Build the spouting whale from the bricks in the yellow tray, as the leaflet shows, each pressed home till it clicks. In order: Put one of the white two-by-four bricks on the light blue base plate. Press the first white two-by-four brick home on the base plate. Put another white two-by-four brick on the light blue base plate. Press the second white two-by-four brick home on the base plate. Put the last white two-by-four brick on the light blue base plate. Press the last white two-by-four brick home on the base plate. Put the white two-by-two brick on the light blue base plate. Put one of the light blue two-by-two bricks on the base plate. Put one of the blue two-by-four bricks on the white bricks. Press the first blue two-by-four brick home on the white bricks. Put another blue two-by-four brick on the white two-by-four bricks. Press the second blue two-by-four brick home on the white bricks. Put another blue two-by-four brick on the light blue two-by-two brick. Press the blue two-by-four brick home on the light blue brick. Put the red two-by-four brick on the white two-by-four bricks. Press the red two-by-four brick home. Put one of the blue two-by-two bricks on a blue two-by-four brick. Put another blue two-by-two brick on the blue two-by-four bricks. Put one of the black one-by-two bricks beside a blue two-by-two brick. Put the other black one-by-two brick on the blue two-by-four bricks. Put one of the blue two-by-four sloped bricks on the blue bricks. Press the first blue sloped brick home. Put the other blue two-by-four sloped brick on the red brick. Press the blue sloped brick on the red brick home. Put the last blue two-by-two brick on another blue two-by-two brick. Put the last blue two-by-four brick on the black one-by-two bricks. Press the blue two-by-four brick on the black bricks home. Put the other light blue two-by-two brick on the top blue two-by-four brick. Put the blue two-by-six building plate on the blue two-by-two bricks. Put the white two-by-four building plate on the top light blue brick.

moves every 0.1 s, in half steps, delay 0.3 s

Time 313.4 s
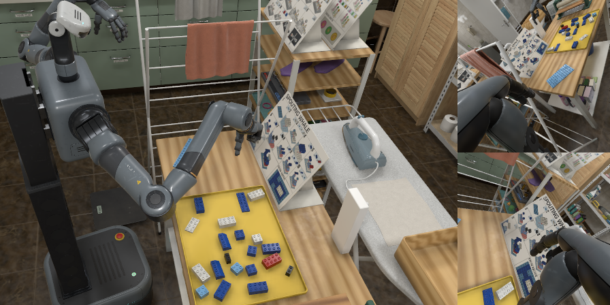C543 R535764537500600500545500589050t517499624i527587625m506544575r487540567e467748456 L391732667500600500407500538096t517513622i529394623m506393625r482393621e316747651

R530596511499458497500t500510500i500495500
R530596511501458498500t500509500
R529596510500460500500t500504500i499490499m500500499r500500499
R529596510500460500500t500498500i500499500
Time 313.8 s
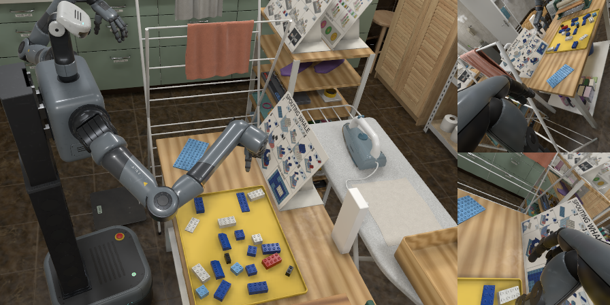C543 R542783539500600500519500598034t517511624i526578625m506544575r487540567e471755465 L391732667500600500407500538096t517513622i529394623m506393625r482393621e316747651

R530596511499460497500t500501500
R523584507499468497500
R513564504499480497500m500500501r500500501
R506538501499490497500
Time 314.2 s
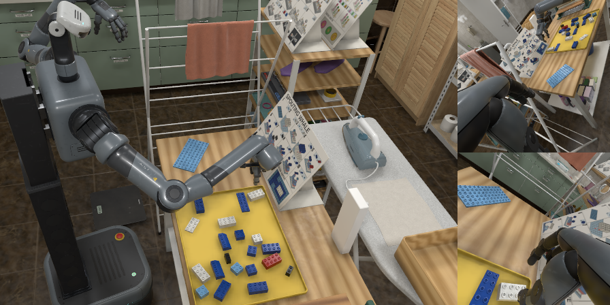C543 R548805542499600500487500599027t517515624i526573625m506544574r487540566e478758480 L391732667500600500407500538096t517513622i529394623m506393625r482393621e316747651

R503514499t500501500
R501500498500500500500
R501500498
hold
